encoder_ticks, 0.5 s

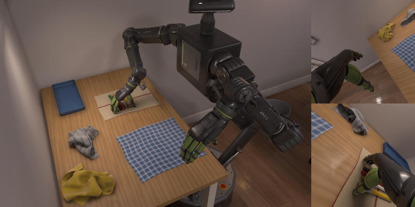R joints 71 57 -104 131 -159 72 -89, 394 -188 793, 2 0 -100, 100 0 2, 96, tips 15 -13 123, 21 106 124, 4 107 125, -13 107 122, -28 104 102. L joints -8 70 52 120 81 -102 14, 337 456 1065, 0 0 -100, -100 0 0, 96, tips 15 12 123, 21 -106 124, 4 -106 125, -13 -107 122, -28 -104 102. Torso joints 382. Base. Camera 677 915 1672, -31 -73 -60, -91 42 -4
2851,2697,860,3538,244,2863,1037,96,15,-13,123,21,106,124,4,107,125,-13,107,122,-28,104,102,1957,2845,2641,3417,2964,892,2211,96,15,12,123,21,-106,124,4,-106,125,-13,-107,122,-28,-104,102,382,0,0,2048

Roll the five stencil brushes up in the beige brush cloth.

2839,2606,874,3524,254,2929,1071,95,15,-12,124,21,106,125,4,104,126,-13,107,122,-28,104,102,1957,2845,2641,3416,2965,893,2211,96,15,12,123,21,-106,124,4,-106,125,-13,-107,122,-28,-104,102,382,0,0,2048
